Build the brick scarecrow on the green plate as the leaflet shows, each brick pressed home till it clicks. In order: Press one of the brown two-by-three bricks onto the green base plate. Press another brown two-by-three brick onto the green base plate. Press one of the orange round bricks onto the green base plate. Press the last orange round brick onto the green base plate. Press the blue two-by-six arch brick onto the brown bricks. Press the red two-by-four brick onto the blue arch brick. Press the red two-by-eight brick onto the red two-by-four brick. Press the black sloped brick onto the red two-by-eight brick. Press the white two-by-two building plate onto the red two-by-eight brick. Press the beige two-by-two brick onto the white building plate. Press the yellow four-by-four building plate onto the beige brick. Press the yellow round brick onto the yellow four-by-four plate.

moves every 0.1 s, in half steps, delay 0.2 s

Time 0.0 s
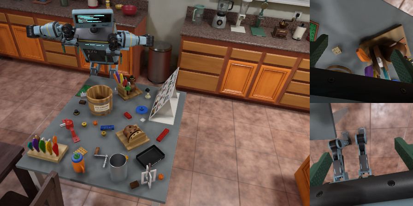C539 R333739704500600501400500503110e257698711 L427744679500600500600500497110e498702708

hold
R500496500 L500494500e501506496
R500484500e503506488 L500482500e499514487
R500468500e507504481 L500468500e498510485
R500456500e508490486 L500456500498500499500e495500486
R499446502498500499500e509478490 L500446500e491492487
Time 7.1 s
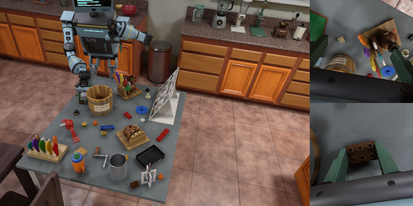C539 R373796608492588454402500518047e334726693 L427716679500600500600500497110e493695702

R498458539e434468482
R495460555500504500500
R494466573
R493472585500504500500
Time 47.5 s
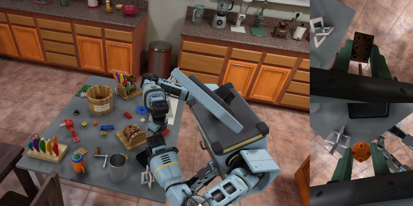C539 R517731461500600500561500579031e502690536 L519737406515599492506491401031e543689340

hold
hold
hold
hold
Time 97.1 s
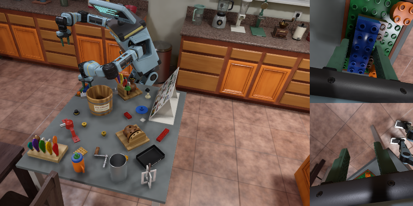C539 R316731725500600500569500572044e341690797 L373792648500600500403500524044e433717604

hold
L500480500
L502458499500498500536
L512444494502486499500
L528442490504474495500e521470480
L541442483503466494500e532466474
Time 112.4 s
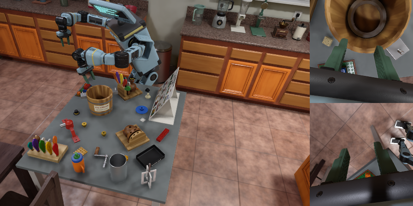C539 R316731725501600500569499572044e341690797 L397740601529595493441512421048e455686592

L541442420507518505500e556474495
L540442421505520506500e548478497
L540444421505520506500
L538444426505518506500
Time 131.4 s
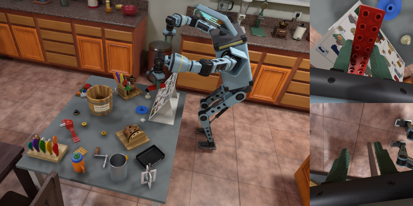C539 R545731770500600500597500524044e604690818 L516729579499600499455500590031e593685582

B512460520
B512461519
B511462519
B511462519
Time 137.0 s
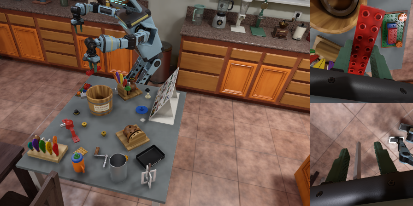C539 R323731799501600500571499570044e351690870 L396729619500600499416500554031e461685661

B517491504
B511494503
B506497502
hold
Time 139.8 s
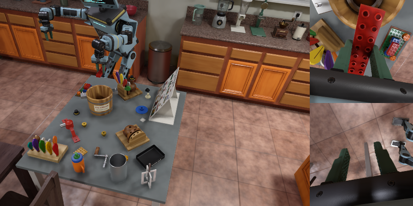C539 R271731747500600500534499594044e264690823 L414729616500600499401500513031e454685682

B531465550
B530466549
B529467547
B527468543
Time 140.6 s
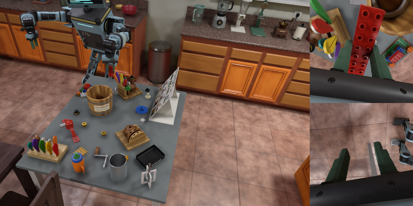C539 R256731705500600501505499600044e228690776 L431729621500600499401500484031e451685696

B516481526
B513484522
B511488517
B508491512
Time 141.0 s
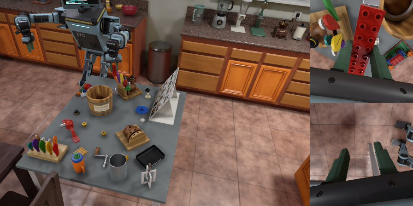C539 R254731691500600501496499600044e220690759 L436729624500600499403500474031e449685700

B504494508
hold
hold
hold
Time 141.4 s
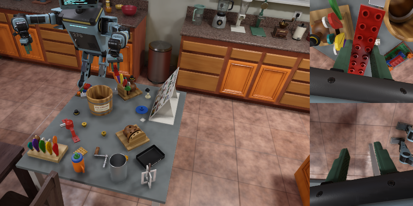C539 R254731684500600501492499600044e217690751 L439729625501600499404500470031e448685702

hold
hold
hold
hold
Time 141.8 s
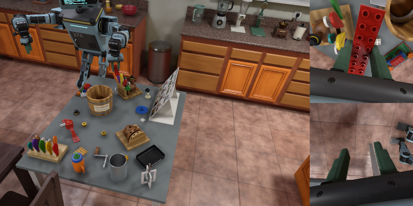C539 R254731685500600500492500600044e217690751 L439729626500600499405500470031e448685702

hold
L483510504500504500500
L463522512500508500500
L444534517500512500500
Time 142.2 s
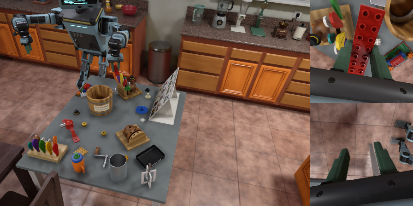C539 R254731685500600500492500600044e217690751 L438729626500600499404500471031e448685702

L429544522500516500500
L420552525500518500500
L415554527500518500500e499514497
L413554527500518500500e490510492
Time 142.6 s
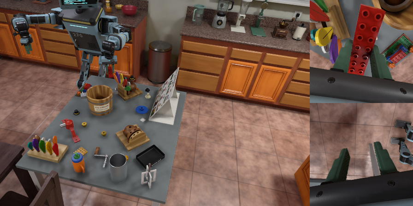C539 R254731685500600500492500600044e217690751 L425738630501600499402501481031e451688703

L413552527500520500500e483514487
L415554527502520501500e480518486
L415552527499518502500e478516485
L415554527499518502500
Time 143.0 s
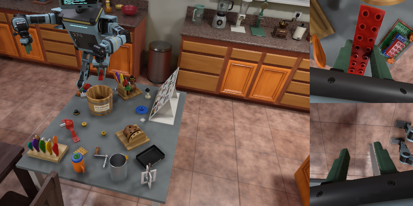C539 R254731685500600501492499600044e217690751 L406750636501600499400501495031e449691701

L413554527500520500500
L415560526500520500500
L421562523500520500500
L432562521500518500500e458524482
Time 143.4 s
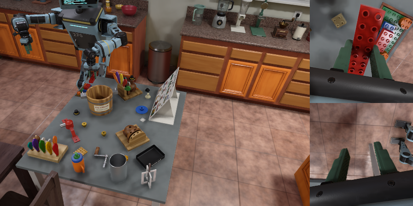C539 R254731685500600500492500600044e217690751 L387762642501600499400501510031e442696697

L446562518500516500500e463522486
L469554509499510502500
L490542503499506502500
L500520500
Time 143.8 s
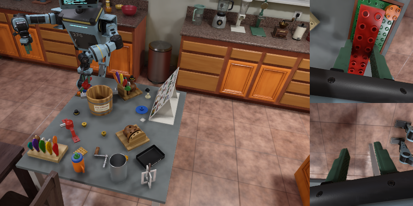C539 R254731685500600500492500600044e217690751 L373776646501600499403501523031e433701693

L500506500500500500500
hold
hold
L500506504502500501500
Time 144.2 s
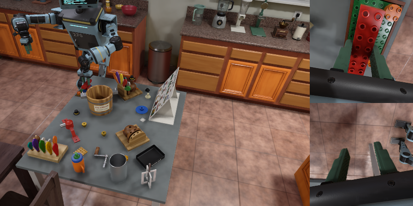C539 R254731685500600500492500600044e217690751 L373780646500600499403500524031e432704693

L500510506504500501500
L500510506
L500508506
L500510504
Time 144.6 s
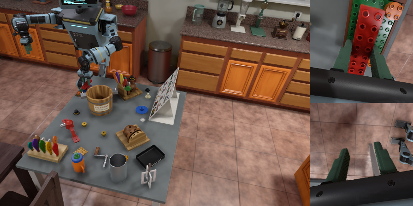C539 R254731685500600500492500600044e217690751 L373781647499600500403499524031e432705693

L500510500
hold
hold
hold
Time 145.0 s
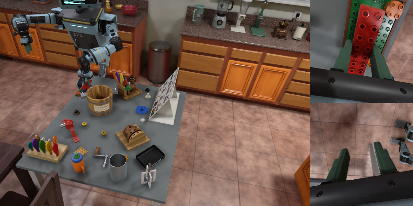C539 R254731685500600500492500600044e217690751 L373782648499600500403499524031e432706693

L500514500
L500522500
L501526498
L501528498
L501526498
hold
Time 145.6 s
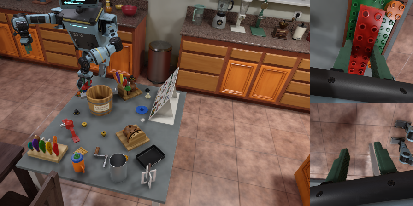C539 R254731685500600500492500600044e217690751 L373783648499600500403499524031e432706693

L500518500
L500508500
L500502500
L500498500
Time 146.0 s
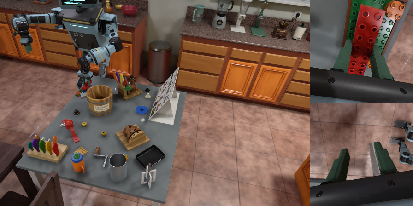C539 R254731685500600500492500600044e217690751 L373783648500600500403500524031e432706693

hold
hold
hold
L500498500
hold
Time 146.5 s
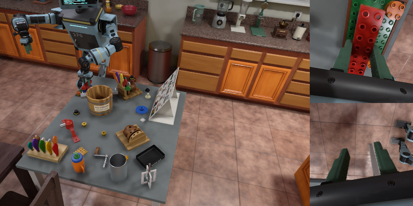C539 R254731685500600500492500600044e217690751 L373783648499600500403499524031e432706693

L500498500
hold
hold
hold
L500500500500500500513
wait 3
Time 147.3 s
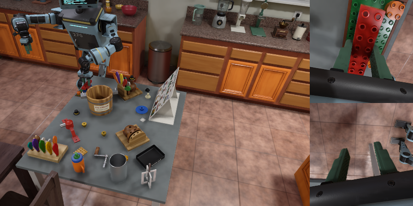C539 R254731685500600500492500600044e217690751 L373782648499600500403499524036e432706693

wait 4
L500502500
hold
hold
hold
L500480500
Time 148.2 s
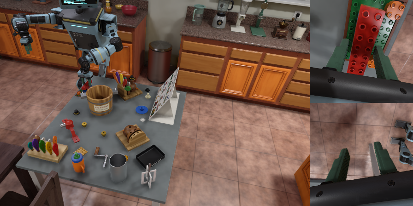C539 R254731685500600500492500600044e217690751 L373783648499600500403499524044e432706693

L503458503500498500504e510474502
L520438516500490500500e532462510
L542432531500482500500e554464521
L561432542500478500500e574466535
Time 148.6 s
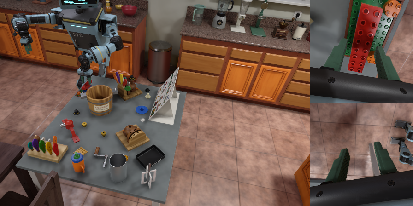C539 R254731685500600501492500600044e217690751 L373776648499600500403499523048e433704693

L571440550500478500500e580470543
L576446554500478500500e580478550
L577448555503478499500e576482554
L577450555503478499500e576484563
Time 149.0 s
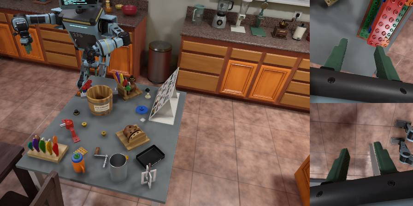C539 R254731685500600501492500600044e217690751 L387762658499600500400499506048e448696700

L579452556501478498500
L579454556501478498500
L582454555502478501500
L585456552502476501500
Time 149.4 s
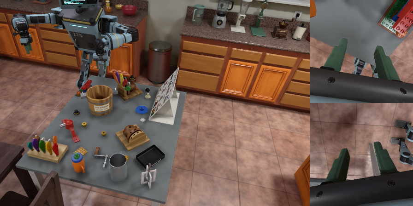C539 R254731685500600500492500600044e217690751 L404751670500600500401500490048e465693714

L588460549501476498500
L592464546501478498500
L596470541503478499500
L599478533503476499500
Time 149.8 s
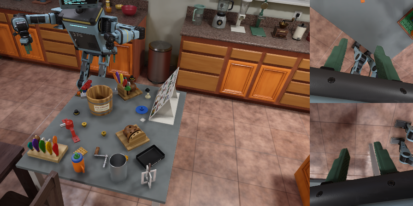C539 R254731685500600500492500600044e217690751 L423742681500600500404500472048e478695731

L603484528500476500500
L605492521500478500500e518526571
L606500513501478498500e512526558
L604512501501476498500e505522543
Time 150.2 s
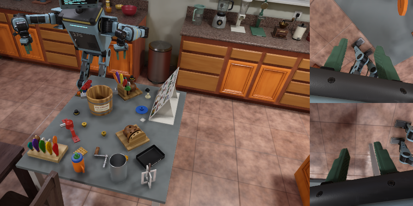C539 R254731685500600500492500600044e217690751 L445737688499600500410499456048e485699749

L602524492501474498500e504514534
L595538481500474500500e502504516
L589550470500474500500e498502499
L580560460501476498500
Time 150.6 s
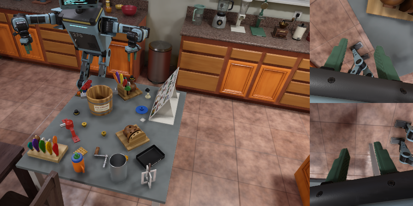C539 R254731685500600500492500600044e217690751 L467741688500600500420500440048e488704760

L570564452499476497500
L563572447499476497500
L558576443500478500500
L552578443500478500500
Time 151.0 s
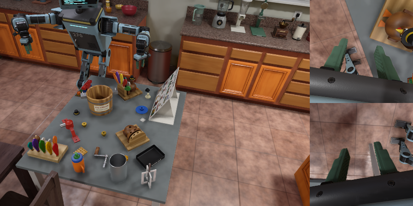C539 R254731685500600500492500600044e217690751 L484754680500600501433500426048e487703757

L549580444499478497500
L546580447499478497500
L539578453498480499500
L525568469498484499500
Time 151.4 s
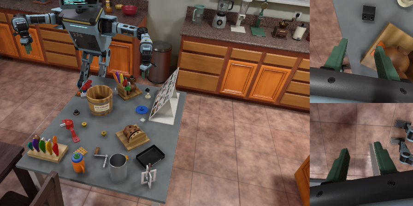C539 R254731685500600500492500600044e217690751 L496771668500600501446501416048e484701744

L511554483498490499500
L503530493498494499500
hold
hold
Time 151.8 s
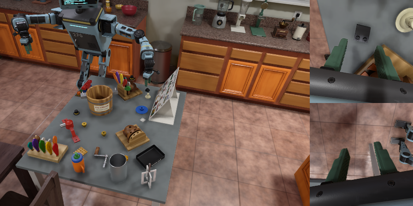C539 R254731685500600500492500600044e217690751 L501784663500600501455501411048e478703732

hold
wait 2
L499500497
hold
L498500499
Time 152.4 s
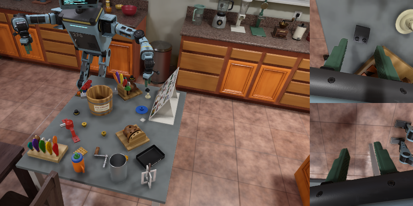C539 R254731685500600500492500600044e217690751 L501784663500600500456500410048e478704732

hold
hold
L500516500
L499534502
L499550502500502500500e489510483
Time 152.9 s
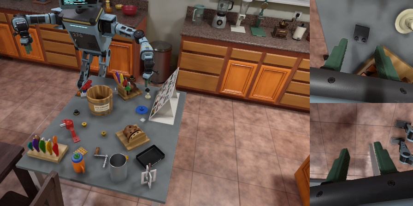C539 R254731685500600500492500600044e217690751 L501784662500600500456500410048e478704731

L499556502e486512480
L498546499
L499534502
L500518500
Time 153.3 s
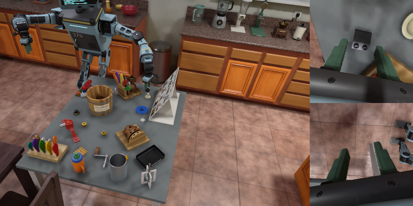C539 R254731685500600501492500600044e217690751 L501794663500600500455500411048e476706728

hold
L500500500
L500500500499500502460
L500500500499500502460
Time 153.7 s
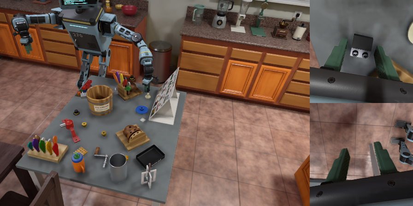C539 R254731685500600500492500600044e217690751 L501798663500600500455500411048e474708726

L500500500500500500460
L500500500500500500469
L500500500
hold
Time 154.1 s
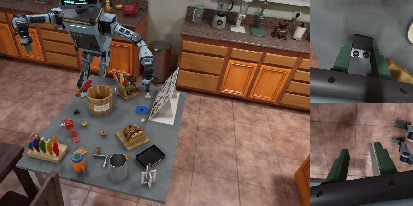C539 R254731685500600500492500600044e217690751 L501798663499600500455500411031e475708726

hold
L498478499500502500500
L497454497500504500500
L490428492500510500500
L479410483500518500500
L473402477500520500500
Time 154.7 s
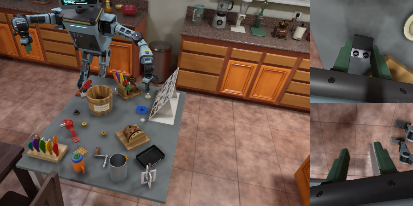C539 R254731685500600500492500600044e217690751 L501794662499600500454500411031e476706728

L469400473500520500500
L466400470500522500500
L465400469501522498500e492470486
L463400469501522498500e487466482
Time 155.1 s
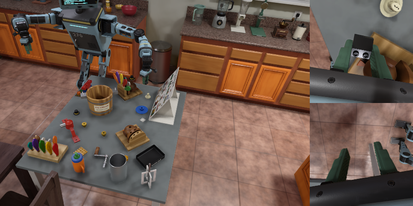C539 R254731685500600500492500600044e217690751 L495773658499600499442499419031e478701731

L462400471500520500500
L460406470502522501500
L455408468502522501500
L442414467500524500500
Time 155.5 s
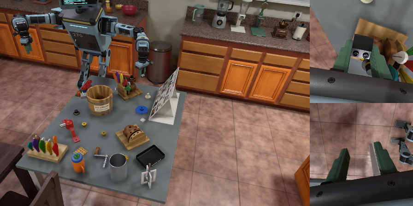C539 R254731685500600501492499600044e217690751 L487751651500600499429500429031e476694728

L431422467500524500500
L420436469500524500500e467468468
L408452471500524500500e466466470
L401472473500524500500
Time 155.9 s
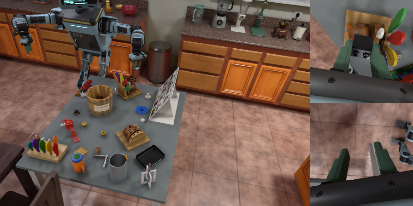C539 R254731685500600500492500600044e217690751 L475732644500600500418500443031e470688720

L396488475500522500500
L393502478499522502500
L393512483499522502500
L394524487500522500500
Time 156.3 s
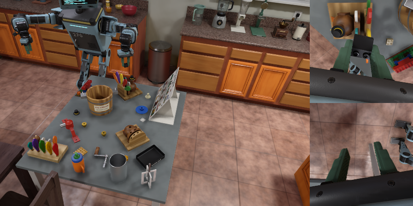C539 R254731685500600501492500600044e217690751 L453724638500600500409500459031e462683714

L395532490500522500500e466498472
L398540493500520500500
L401544496499520502500
L402550499499522502500
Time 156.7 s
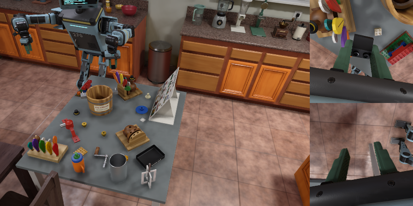C539 R254731685500600500492500600044e217690751 L430729635500600500403500475031e455683707

L406556500500522500500
L408558501500520500500e459512474
L409560504500520500500
L409560504499522502500
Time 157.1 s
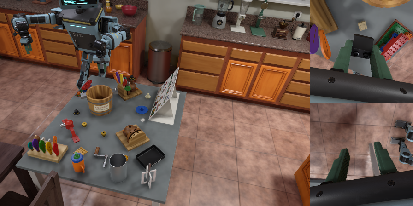C539 R254731685500600500492500600044e217690751 L408740634500600500400500491031e447686701

L411564503497522501500
L413564503498520499500
L415566504500520500500e437526474
L424568503500520500500e441528480
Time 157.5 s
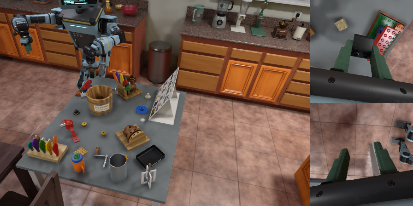C539 R254731685500600500492500600044e217690751 L388754635500600500400500507031e437691695

L439568502499518502500e449532483
L465560502499512502500
L489544500499506502500
L500524500
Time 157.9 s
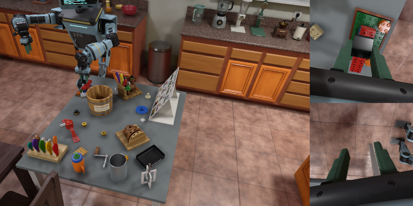C539 R254731685500600500492500600044e217690751 L372769636500600500402500522031e424697691

hold
hold
hold
L499504502501500498500
